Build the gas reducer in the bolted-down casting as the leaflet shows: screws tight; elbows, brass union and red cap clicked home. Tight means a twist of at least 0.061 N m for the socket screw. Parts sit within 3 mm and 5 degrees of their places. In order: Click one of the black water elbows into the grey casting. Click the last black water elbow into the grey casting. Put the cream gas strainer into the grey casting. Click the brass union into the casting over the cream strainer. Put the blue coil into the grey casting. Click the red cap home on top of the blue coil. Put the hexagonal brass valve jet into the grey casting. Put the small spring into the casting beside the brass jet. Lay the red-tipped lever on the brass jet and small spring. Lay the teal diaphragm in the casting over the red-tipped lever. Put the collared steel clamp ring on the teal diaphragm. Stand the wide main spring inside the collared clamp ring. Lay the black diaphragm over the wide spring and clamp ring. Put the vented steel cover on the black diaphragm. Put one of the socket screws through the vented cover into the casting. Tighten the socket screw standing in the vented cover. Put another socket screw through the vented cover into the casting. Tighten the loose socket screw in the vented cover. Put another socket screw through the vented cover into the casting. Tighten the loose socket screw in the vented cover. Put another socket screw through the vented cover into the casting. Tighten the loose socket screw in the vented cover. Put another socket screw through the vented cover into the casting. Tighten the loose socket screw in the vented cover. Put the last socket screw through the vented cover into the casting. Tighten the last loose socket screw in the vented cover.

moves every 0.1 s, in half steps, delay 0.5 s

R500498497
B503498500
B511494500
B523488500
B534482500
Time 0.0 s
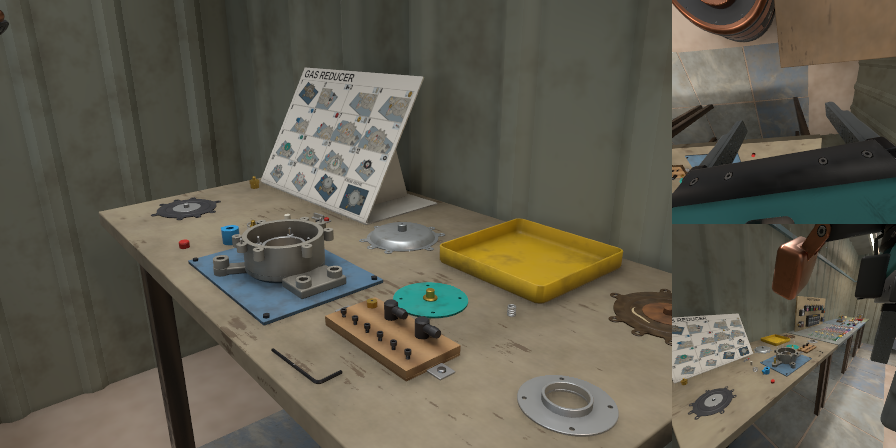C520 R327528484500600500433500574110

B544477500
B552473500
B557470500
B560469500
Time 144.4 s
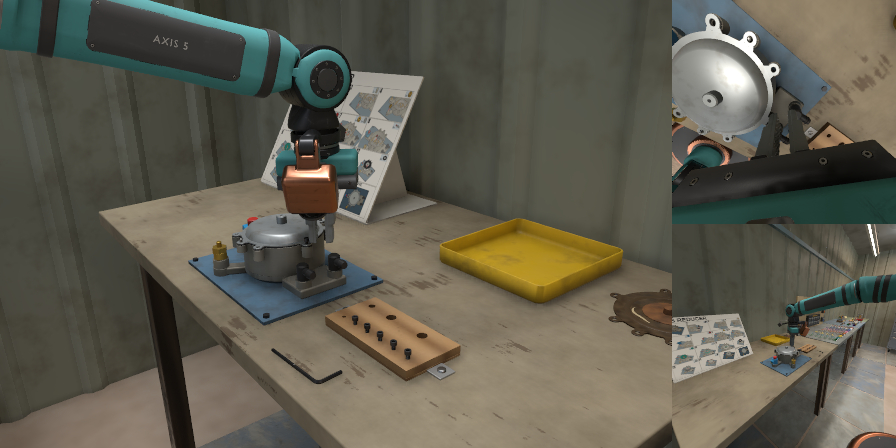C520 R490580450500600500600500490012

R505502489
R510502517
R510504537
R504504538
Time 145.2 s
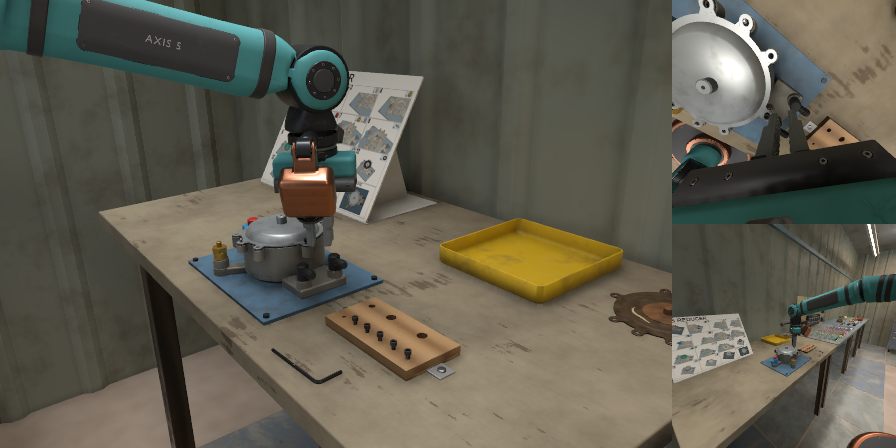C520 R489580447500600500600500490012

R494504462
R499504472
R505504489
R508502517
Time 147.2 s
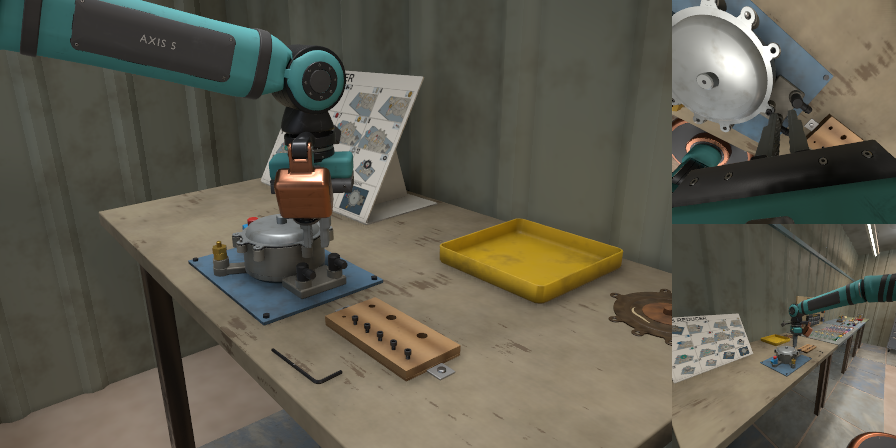C520 R488580445500600500600500490012

hold
R508504503
R513504509
R514504525
R512502537
R504502538
R496502524
R492504503
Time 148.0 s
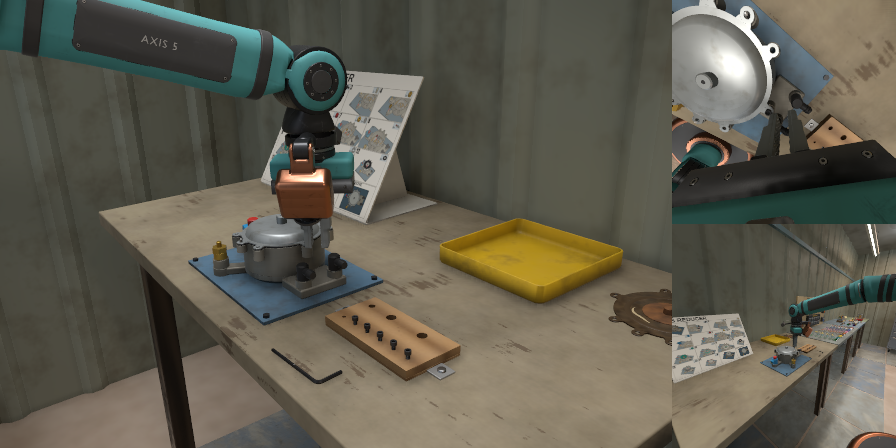C520 R488580445500600500600500490012

R492504483
R493504469
R494504462
R501504472
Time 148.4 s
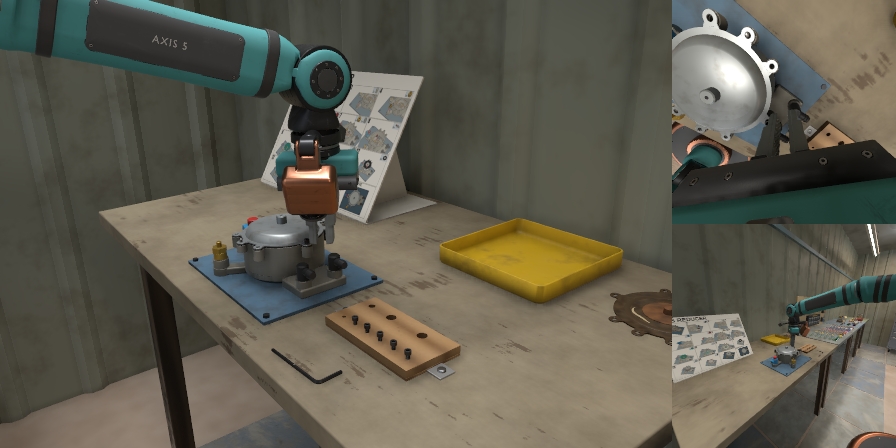C520 R490580449500600500600500491012

R507504491
R510504517
R511504535
R503504536
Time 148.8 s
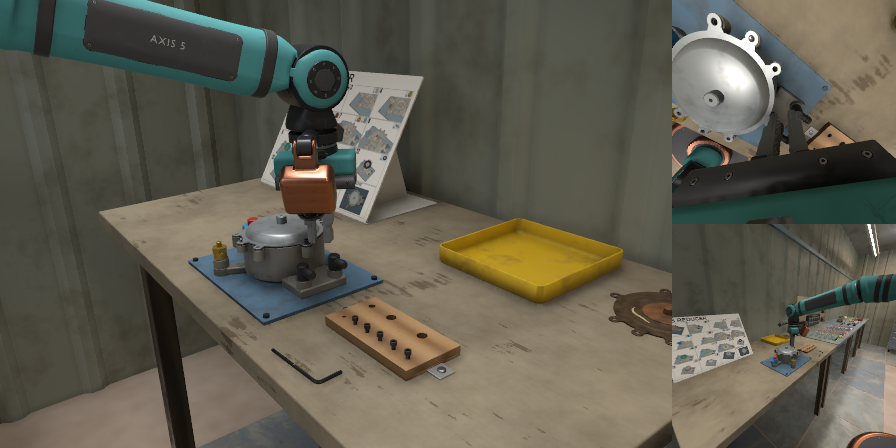C520 R489580449501600500600499490012

R496502524
R492504503
R492504485
R493504471
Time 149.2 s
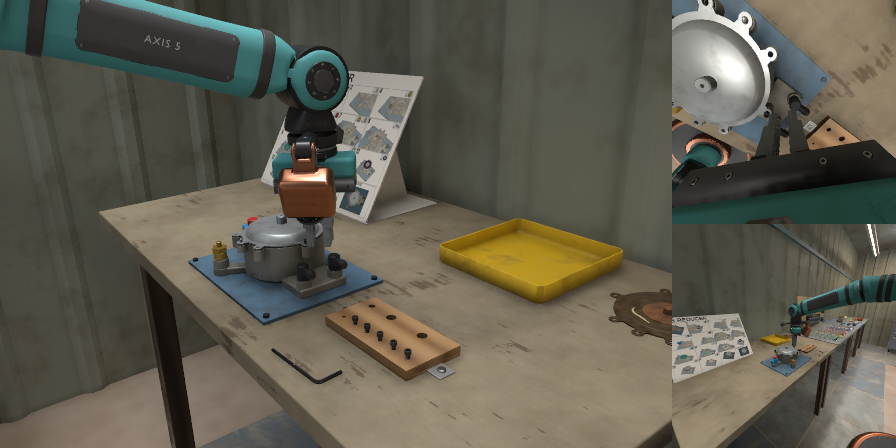C520 R489580446500600500600500490012

R494504462
R501504472
R507504489
R510502517
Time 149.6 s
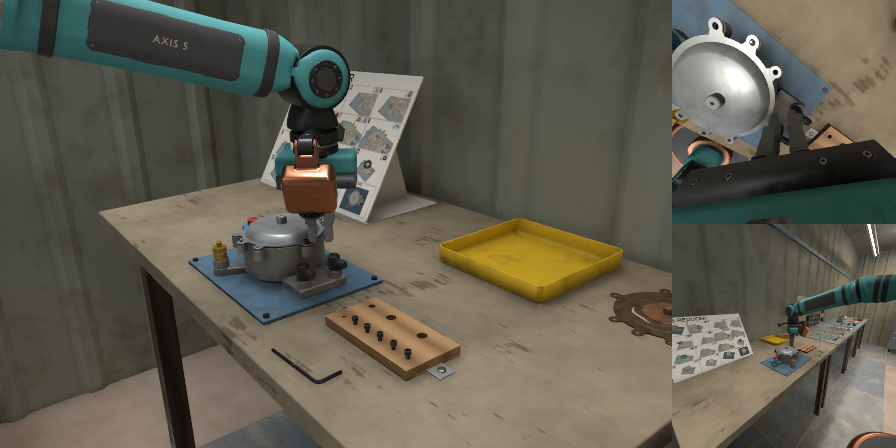C520 R489580450500600500600500490012

R511504535
R503504536
R496504524
R492504503
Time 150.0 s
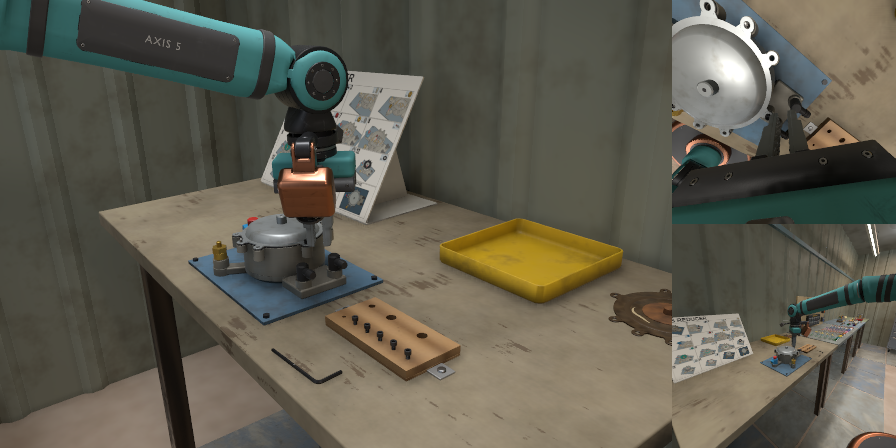C520 R489580446501600500600499490012

R492504483
R493504471
R494504462
R501504472
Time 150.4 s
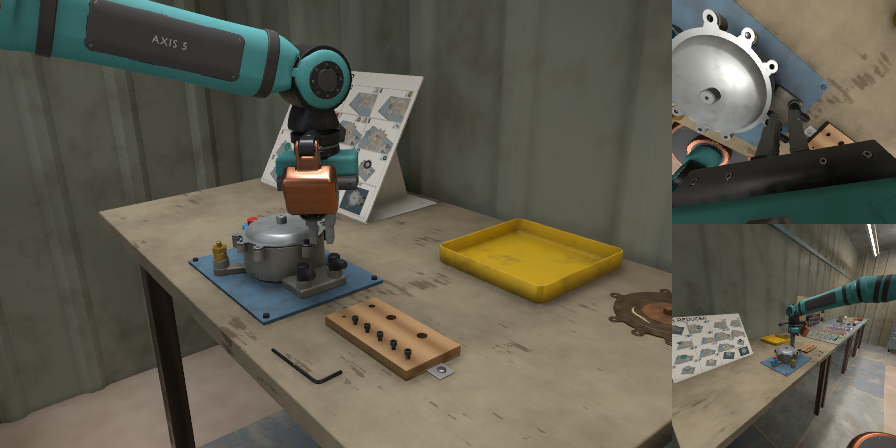C520 R490580449500600500600500491012

R507502489
R510502517
R509504535
R504504538
